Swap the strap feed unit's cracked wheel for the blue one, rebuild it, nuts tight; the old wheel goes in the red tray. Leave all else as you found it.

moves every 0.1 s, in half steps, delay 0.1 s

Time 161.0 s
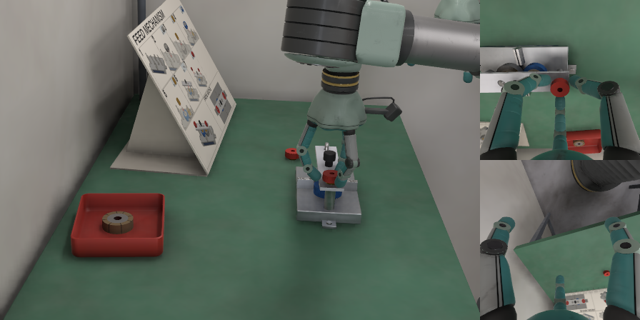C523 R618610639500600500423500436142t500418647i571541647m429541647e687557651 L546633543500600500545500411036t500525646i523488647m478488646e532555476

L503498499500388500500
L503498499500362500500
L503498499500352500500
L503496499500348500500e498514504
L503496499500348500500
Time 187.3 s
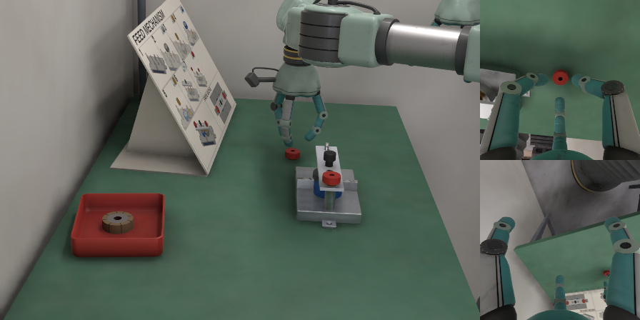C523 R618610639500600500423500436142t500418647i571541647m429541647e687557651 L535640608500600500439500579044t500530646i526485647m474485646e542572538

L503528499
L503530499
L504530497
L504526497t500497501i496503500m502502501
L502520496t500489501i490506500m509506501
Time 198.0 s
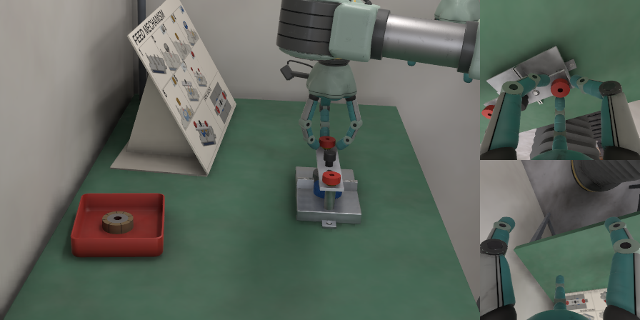C523 R618610639500600500423500436142t500418647i571541647m429541647e687557651 L548632582500600500475500597037t500527646i523487646m477487646e532564514

L503498499500348500500
L503498499500348500500
L501498498499348502500
L501498498500348500500
L503498499500348500500
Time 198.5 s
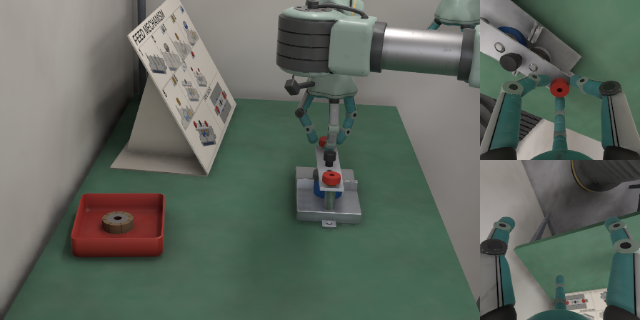C523 R618610639500600500423500436142t500418647i571541647m429541647e687557651 L548632582500600500404500527037t500527646i523487646m477487646e532570513

L504498497500346500500
L503498499500346500500
L503498499500348500500
L503500499500348500500
L501498498500348500500t500493500i496502500m504502500
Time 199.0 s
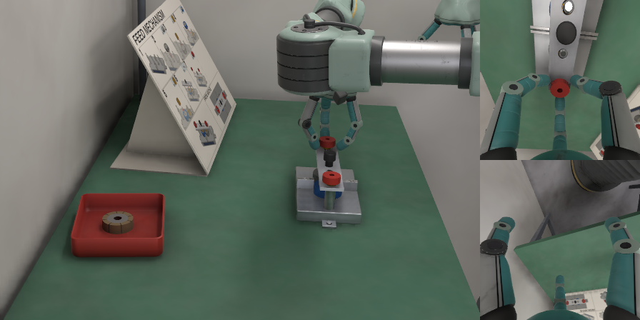C523 R618610639500600500423500436142t500418647i571541647m429541647e687557651 L548632582500600500429500430037t500527646i523487646m477487646e532577513

L501498498500348500500t500491500
L501498498500372500500t500496500m504503500
L503498499500416500500t500499500i496502500m504503500
Li499500500m500501500
Lt500494498i493503497m506504497
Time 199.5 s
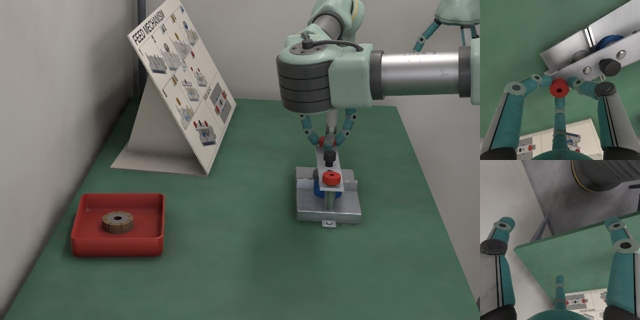C523 R618610639500600500423500436142t500418647i571541647m429541647e687557650 L548633582500600500506500400027t500521646i520489647m482489647e533583514

Lt500489496i489506495m511506494
Lt500488495i488507494m513507493
L503496499500508500500i488507494m512507494
L503496499500546500500t500489495m512508494
L503496499500592500500
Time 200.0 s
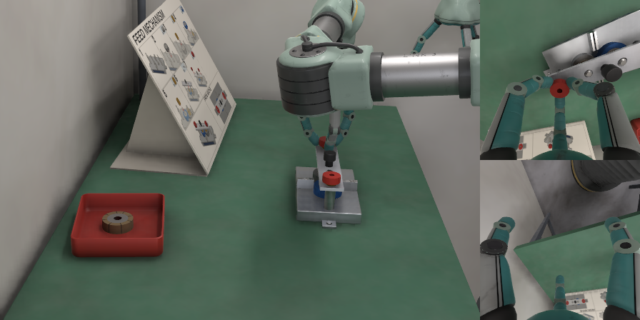C523 R618610639500600500423500436142t500418647i571541647m429541647e687557650 L548633582500600500507500400024t500520646i518490646m483490646e533582514

L503496499500628500500i488508494m513508494
L501496498500644500500t500488495m514508493
L503496499500650500500t500487494i487509492m515508492
L503496499500652500500t500486493i485510491m517509491
L503496499500652500500m517510491
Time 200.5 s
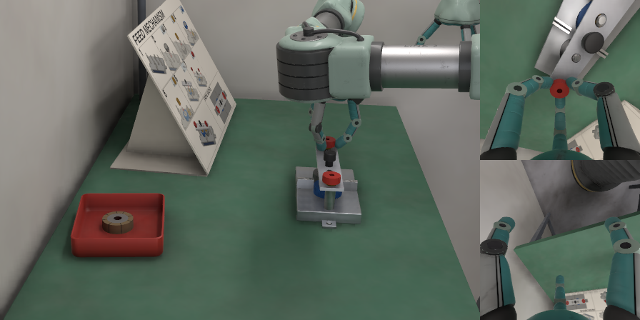C523 R618610639500600500423500436142t500418647i571541647m429541647e687557651 L548633582500600500429500430024t500519646i517490645m483490646e532576513

L503496499500652500500
L503496499500652500500
L504496497500654500500
L504496497500654500500
L502496496500652500500
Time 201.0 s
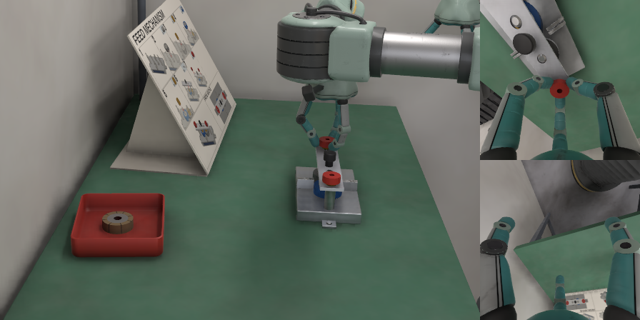C523 R618610639500600500423500436142t500418647i571541647m429541647e687557651 L548633582500600500404500527023t500519646i517490645m483490646e532569513

L502494496500652500500
L502496496500652500500
L502494496500652500500
L501496498500652500500
L501496498500652500500i486511492
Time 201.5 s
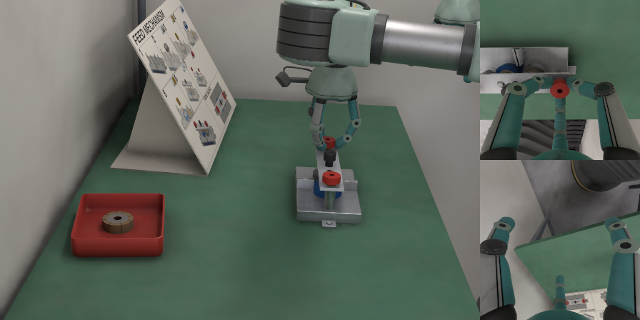C523 R618610639500600500423500436142t500418647i571541647m429541647e687557651 L548633582500600500474500597024t500520646i517490645m482491646e532563514

L501494498500654500500
L501494498500654500500
L501494498500654500500
L501496498500652500500
L501494498500652500500
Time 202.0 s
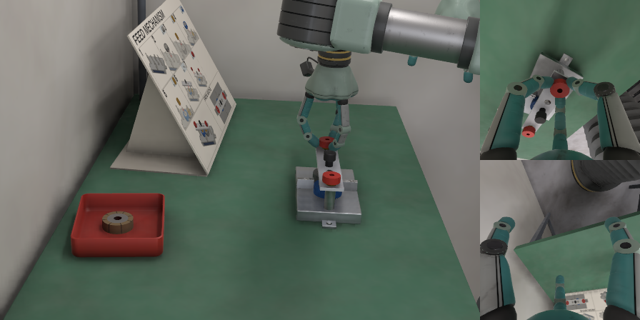C523 R618610639500600500423500436142t500418647i571541647m429541647e687557651 L549633582500600500571500570024t500520646i518490645m483491646e533558515

L501494498500652500500
L501494498500652500500
L501494498500652500500
L501494498500652500500t500489495i488508494m512507494
L503494499500654500500t500496498i496503498m504503498
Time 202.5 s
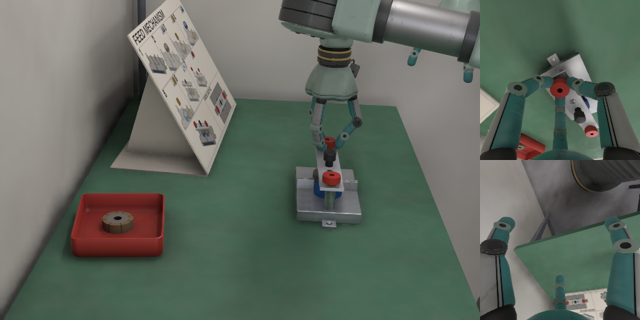C523 R618610639500600500423500436142t500418647i571541647m429541647e687557650 L548633582500600500597500474024t500520646i518491646m483491646e534554516

L503494499500646500500t500501500i501500500m499500500
L503494499500606500500t500502500i502499500m498499500
L503496499500562500500t500503500i503499500m498498500
Lt500503500i503499500m498498500
hold
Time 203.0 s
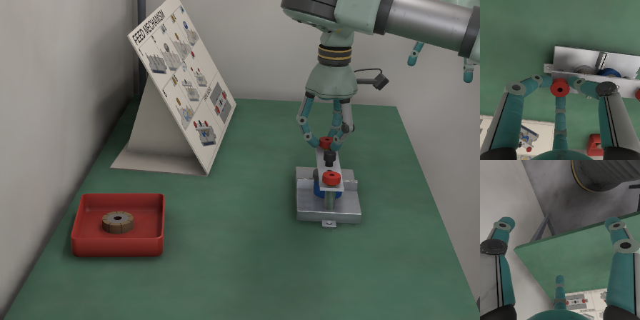C523 R618610639500600500423500436142t500418647i571541647m429541647e687557651 L548633582500600500552500414030t500523646i521489646m480489646e534552516

Lt500502500i501499500m498499500
L502498496i501499500m498499500
L502498496500474500500t500501500i501499500m498499500
L502498496500430500500t500501500i501499500m498499500
L501498498500388500500
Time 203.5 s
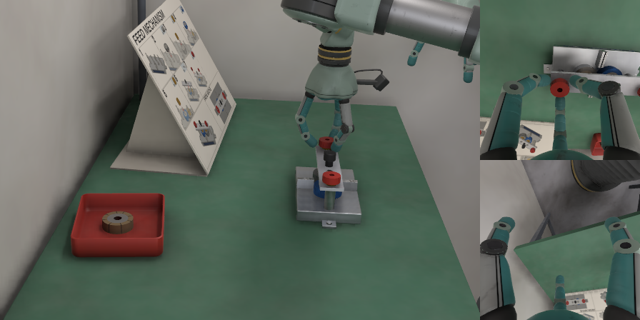C523 R618610639500600500423500436142t500418647i571541647m429541647e687557651 L548633582500600500560500420036t500526646i523488646m477487646e534552516

L501498498500362500500i500499500
L501498498500352500500
L503496499500348500500
L503498499500348500500
L503496499502348501500
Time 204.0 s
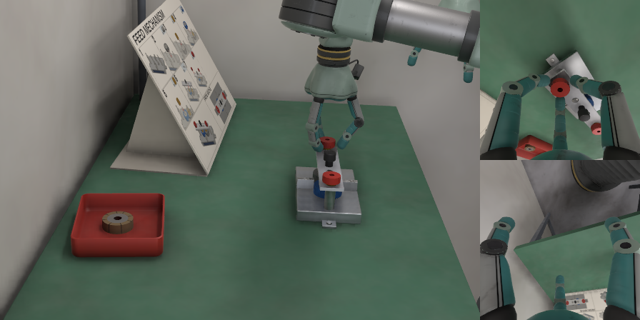C523 R618610639500600500423500436142t500418647i571541647m429541647e687557651 L548633582500600500600500505037t500526646i523487646m477487646e533556515

L504498497501348503500
L502498496499348502500
L501496498500348500500
L501498498500346500500
L501496498500346500500
